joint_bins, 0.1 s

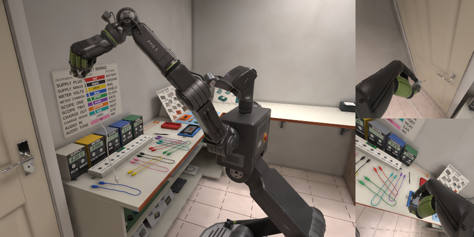R joints 113 55 -77 121 84 -95 65, 424 -195 255, 0 0 -100, 100 0 0, 10, tips 15 29 125, 16 64 126, 6 44 75, -10 40 66, -21 39 59. L joints 2 139 23 49 93 -89 59, 352 612 582, 47 9 -88, -15 -97 -17, 1, tips 15 -34 124, 16 -57 126, 6 -44 65, -10 -42 57, -22 -41 52. Torso joints 289. Base. Camera -315 1014 665, 55 -77 -32, -82 -58 -2

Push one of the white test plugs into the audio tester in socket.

128 128 128 128 128 128 128 26 128 128 128 128 128 128 128 128 128 128 128 128 128 128 128 128 128 128 128 128 128 128 0 128 128 128 128 128 128 128 128 128 128 128 128 128 128 128 128 125 133 128
